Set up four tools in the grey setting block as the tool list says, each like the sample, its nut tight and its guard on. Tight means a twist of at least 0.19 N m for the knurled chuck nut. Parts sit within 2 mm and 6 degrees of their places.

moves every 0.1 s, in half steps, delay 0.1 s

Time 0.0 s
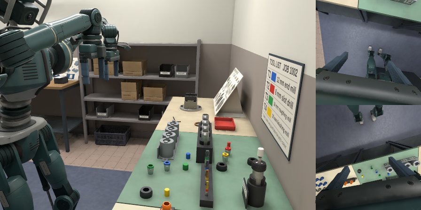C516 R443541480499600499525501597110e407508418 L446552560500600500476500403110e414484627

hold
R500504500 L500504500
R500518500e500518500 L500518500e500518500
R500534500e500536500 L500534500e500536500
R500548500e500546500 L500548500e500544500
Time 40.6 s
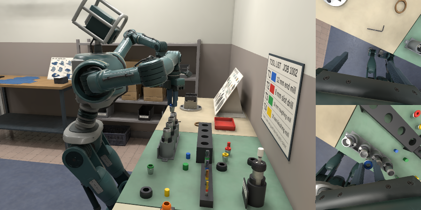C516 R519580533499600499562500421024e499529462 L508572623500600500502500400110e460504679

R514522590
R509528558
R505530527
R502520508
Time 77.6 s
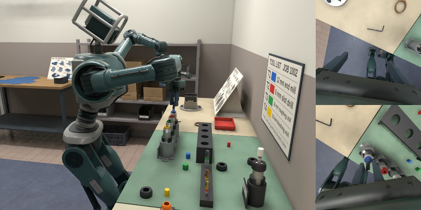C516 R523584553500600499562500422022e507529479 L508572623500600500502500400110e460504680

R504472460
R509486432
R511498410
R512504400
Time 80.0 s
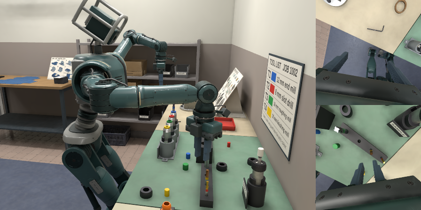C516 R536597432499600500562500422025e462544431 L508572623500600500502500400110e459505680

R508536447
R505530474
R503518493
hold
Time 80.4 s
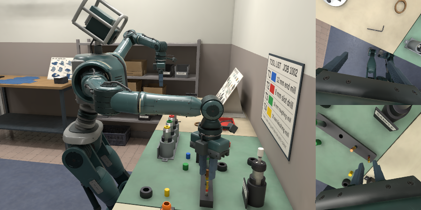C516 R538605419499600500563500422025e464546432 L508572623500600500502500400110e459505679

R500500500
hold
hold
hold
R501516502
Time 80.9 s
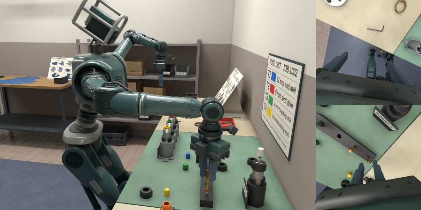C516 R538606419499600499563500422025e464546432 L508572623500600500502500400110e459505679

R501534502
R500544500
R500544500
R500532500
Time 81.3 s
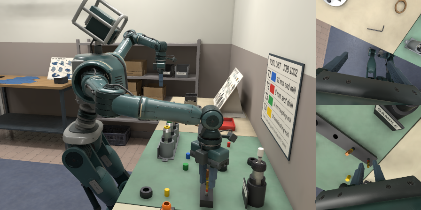C516 R538613419499600499563500422025e465547433 L508572623500600500502500400110e459505679

R500518500
R500508500
hold
hold
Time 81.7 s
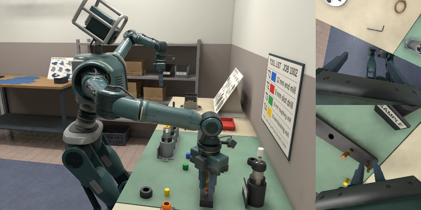C516 R538616419499600499563500422025e465549433 L508572623500600500502500400110e459505679

R501500502500500500475
hold
hold
hold
hold
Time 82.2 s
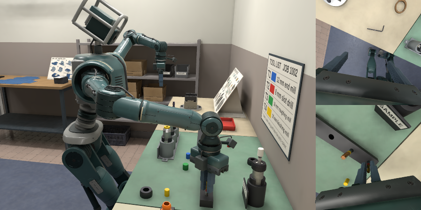C516 R538616419499600499563500422008e465549433 L508572623500600500502500400110e459505679

hold
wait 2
R500476500e501488497
R500450500e496482498
R497436507e492482498
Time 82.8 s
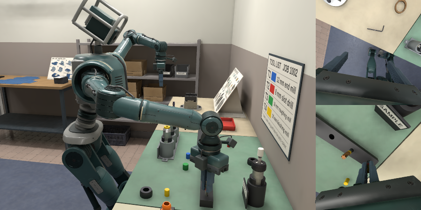C516 R538615419499600499563500422007e465548433 L508572623500600500502500400110e459505680

R494434517e491484496
R494434536
R490438554
R487444573
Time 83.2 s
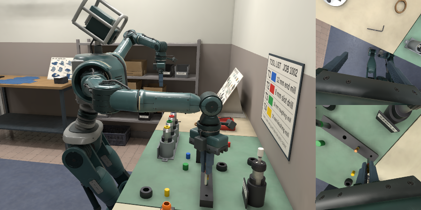C516 R537600424500600499562500422007e463544432 L508572623500600500502500400110e459505680

R484450586
R483458594
R484464598
R483468601
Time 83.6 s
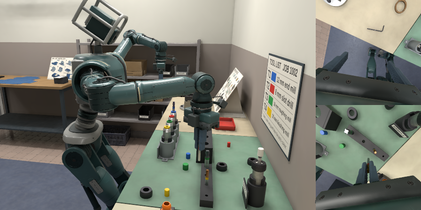C516 R534589441500600499562499422007e461542431 L508572623500600500502500400110e459505679

R481472602
R482476604e522482510
R482480604
R482482604
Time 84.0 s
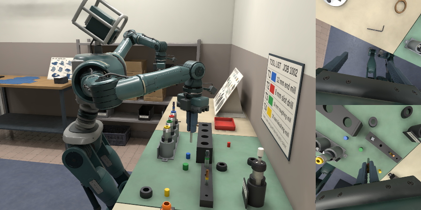C516 R531583463500600499562499422007e464540432 L508572623500600500502500400110e460505679

R481484602
R483484601
R482484604
R482486604
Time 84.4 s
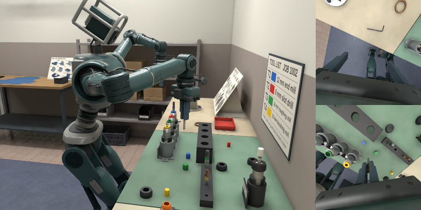C516 R527579486500600499562499422007e472537437 L508572623500600500502500400110e460505679

R482488604e554476540
R482488604e555474546
R481490602e555472553
R482494604
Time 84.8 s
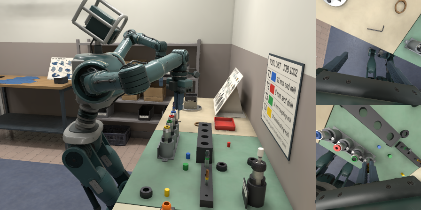C516 R523576508500600499562499422007e484532446 L508572623500600500502500400110e460504679

R483498601
R485506588
R489514567
R493522539
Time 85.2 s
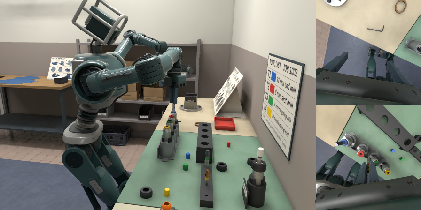C516 R520576530500600499562499422007e496528459 L508572623500600500502500400110e459505679

R498526515
R499518503
hold
R500500500
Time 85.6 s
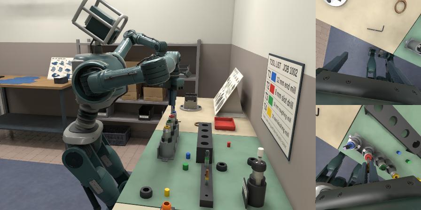C516 R519581535500600499562499422007e499529463 L508572623500600500502500400110e459505679

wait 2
R500502500
R500504500
R500508500
R500510500
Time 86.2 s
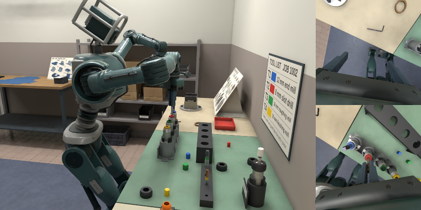C516 R519581535500600499562499422007e499529463 L508572623500600500502500400110e459505679

R500512500
R500512500
R500512500
R500512500
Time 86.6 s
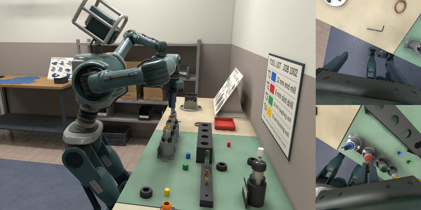C516 R519584535500600499562499422007e499530463 L508572623500600500502500400110e459505680

R500512500
R500510500
R500510500
R500510500
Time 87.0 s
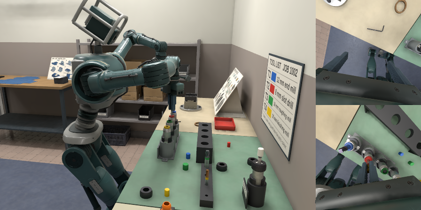C516 R519586535500600499562499422007e500532463 L508572623500600500502500400110e459505679

R500512500
R500512500
R500512500
R500510500
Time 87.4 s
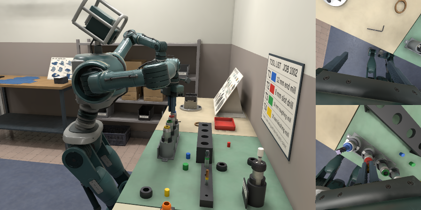C516 R519589535500600499562499422007e500533463 L508572623500600500502500400110e459505679

R500510500
R500510500
hold
hold
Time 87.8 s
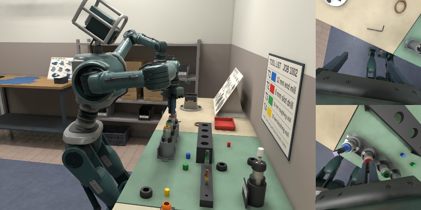C516 R519591535500600499562499422007e500534463 L508572623500600500502500400110e459505679

R500500500
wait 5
R500500500500500500514
R500500500501500502511
hold
hold
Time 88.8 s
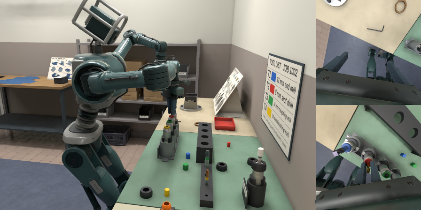C516 R519591535500600499562500422017e500534463 L508572623500600500502500400110e459505679

hold
hold
hold
R500476500
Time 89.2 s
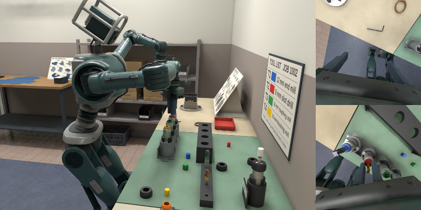C516 R519591535499600500562500422018e500534462 L508572623500600500502500400110e459505679

R500454500
R502448496
R505456485
R516470460
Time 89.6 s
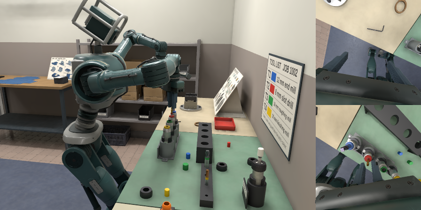C516 R519582534499600500562500422018e499531462 L508572623500600500502500400110e459505679

R527486435500500500515
R533500415
R537510406
R540518402
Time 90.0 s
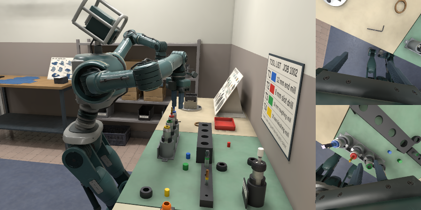C516 R525580519499600500562500422033e493532454 L508572623500600499502499400110e459505680

R540522402e459518459
R539522405e460512463
R539522405
R539526405
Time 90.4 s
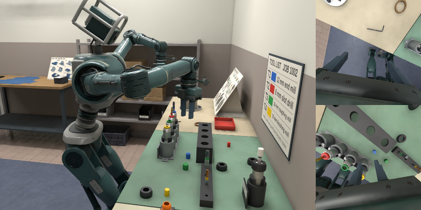C516 R533584498499600500563501422033e484536444 L508572623500600499502499400110e459505680

R539530405
R537532406
R536534409
R536540416
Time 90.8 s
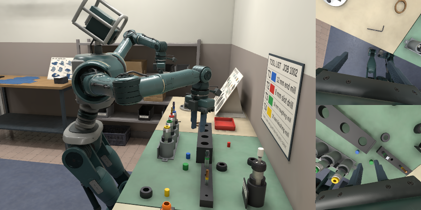C516 R541591477499600500563501422033e478540440 L508572623500600499502499400110e459505680

R531544426
R520542451
R510536478
R503522493
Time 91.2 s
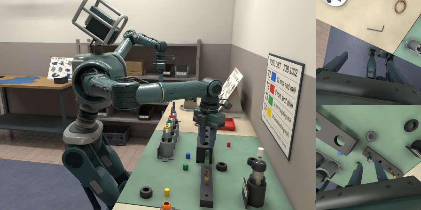C516 R547600464499600500563501422033e477544439 L508572623500600500502500400110e459505679

hold
hold
hold
hold
R503516501
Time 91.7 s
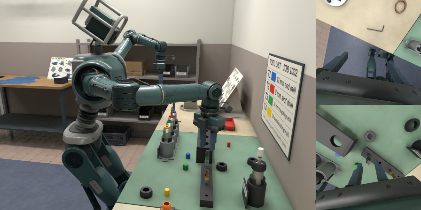C516 R547602463499600499563500422033e477544438 L508572623500600500502500400110e459505679

R503532501e504504502
R501540502e504504502
R501538502
R500532500
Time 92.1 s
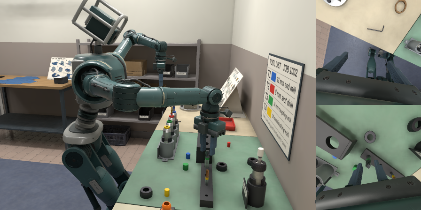C516 R547607464499600499563500422033e477545439 L508572623500600500502500400110e459505679

R500520500
R500508500
hold
R500500500500500500467
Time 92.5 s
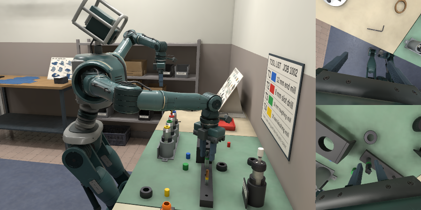C516 R547612464499600499563500422033e478547439 L508572623500600500502500400110e459505679

hold
hold
hold
hold
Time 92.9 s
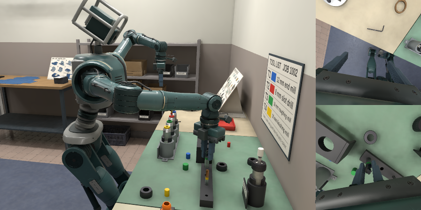C516 R547612464499600499563500422016e478547439 L508572623500600500502500400110e459505679

hold
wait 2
R500476500
R498452501
R491438512
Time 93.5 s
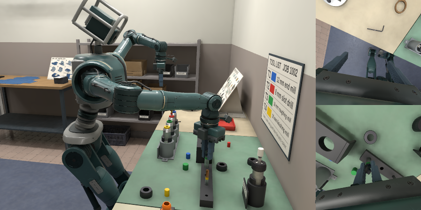C516 R547611464499600499563500422015e477546439 L508572623500600500502500400110e459505679

R482436529
R470434551
R460436566
R453440574
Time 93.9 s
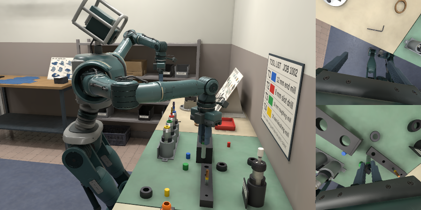C516 R544597470499600499563500422015e476542438 L508572623500600500502500400110e459505679

R452444580
R451448582e511472510
R451452582
R450454583
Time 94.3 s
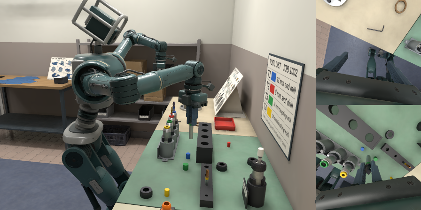C516 R533585487499600499562500422015e476538439 L508572623500600500502500400110e459505679

R450456583
R450458583
R450466583
R457482572
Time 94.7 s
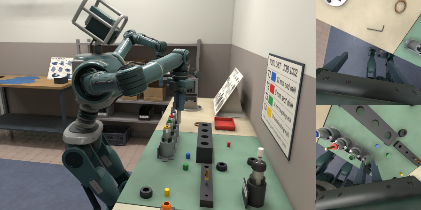C516 R523575505499600499562500422015e482533443 L508572623500600500502500400110e459505679

R467498554
R481514530
R493524511
R499518503
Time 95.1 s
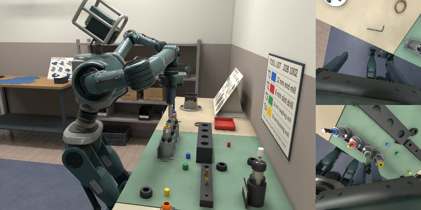C516 R515574517499600499562500422015e487530448 L508572623500600500502500400110e459505679

hold
R500500500
hold
R500500500
R500502500
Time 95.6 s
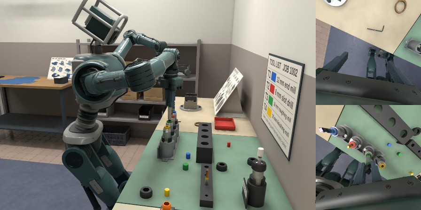C516 R515576517499600500562500422015e487531448 L508572623500600500502500400110e459505679

R500504500
R500508500
R500510500
R500510500
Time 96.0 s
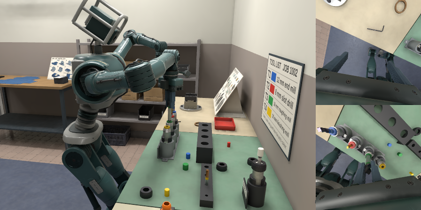C516 R515578517499600499562500422015e487532448 L508572623500600500502500400110e459505679

R500510500
R500510500
R500510500
R500510500
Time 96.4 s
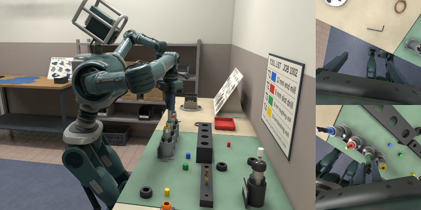C516 R515580517499600500562500422015e487533448 L508572623500600500502500400110e459505679

R500510500e499500498
R500512500e499500498
R500512500e499502498
R500510500e499502498
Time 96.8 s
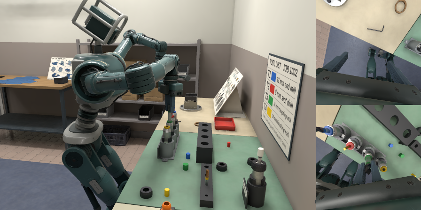C516 R515583517499600500562500422015e487533448 L508572623500600500502500400110e459505680

R500510500
R500510500
R500510500
R500510500
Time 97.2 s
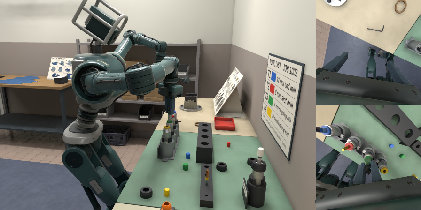C516 R515585517499600500562500422015e487534448 L508572623500600500502500400110e459505680

R498510501
hold
R500500500
hold
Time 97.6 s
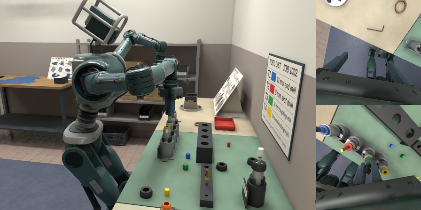C516 R515587517499600499562500422015e487535448 L508572623500600500502500400110e459505680

hold
R500502500500502500515
R500502500500502500511
R500502500500500500500
hold
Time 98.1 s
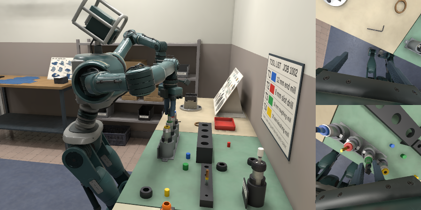C516 R515587517499600499562500421026e487535448 L508572623500600500502500400110e459505680

hold
hold
R500476500
R500452500
R501446495
